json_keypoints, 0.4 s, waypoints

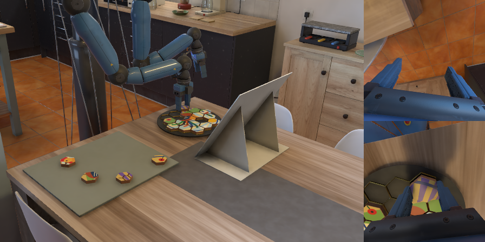R 360 172 781, 1 0 -100, 14 99 0, 53. L 276 466 864, 14 17 -97, -79 62 0, 94. Base. Camera 1376 -1329 1568, -51 75 -43, 82 57 3
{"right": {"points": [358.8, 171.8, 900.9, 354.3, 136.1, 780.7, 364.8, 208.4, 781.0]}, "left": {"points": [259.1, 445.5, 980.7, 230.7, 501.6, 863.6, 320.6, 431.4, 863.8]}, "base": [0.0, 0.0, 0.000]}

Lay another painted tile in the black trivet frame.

{"right": {"points": [359.5, 171.5, 891.3, 353.6, 129.4, 771.1, 366.8, 214.5, 771.6]}, "left": {"points": [259.2, 445.2, 980.8, 230.8, 501.3, 863.8, 320.6, 431.1, 863.9]}, "base": [-0.1, 0.0, 0.000]}
